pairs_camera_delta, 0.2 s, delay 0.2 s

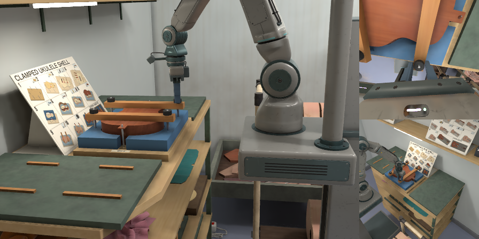R -9 -76 1453, 4 96 28, -6 -28 96, 31. Base. Camera 1346, -4 -96 -28

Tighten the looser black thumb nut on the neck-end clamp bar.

position x=+0 y=-4 z=-1 rotation rx=+0.0 ry=+0.4 rz=+0.1 grip=+6 | base forward=+0 left=+0 turn_left=+0.0
